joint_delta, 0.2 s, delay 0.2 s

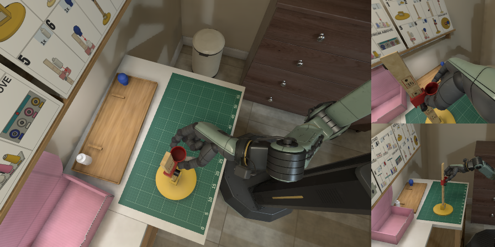R joints -103 -3 133 -46 -86 104, 131 493 258, -2 79 -61, 100 3 0, 24, tips 20 27 149, 20 85 150, 8 54 76, -14 52 67. Torso joints 689. Base. Camera 10 513 810, 33 -11 -94, -35 -94 -1

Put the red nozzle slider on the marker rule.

R500500500500500500503t500497500i500502500m500500500r500499500 B500500500
